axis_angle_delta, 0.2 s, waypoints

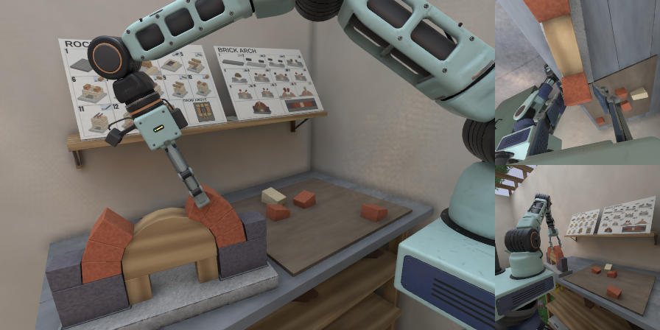R 424 345 1028, -7 -37 -93, 98 -20 0, 71. Base. Camera -68 524 1222, 81 -51 -27, -54 -84 -5

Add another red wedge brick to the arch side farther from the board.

position: -0.3 -1.4 2.5
base: 0.0 0.0 0.0
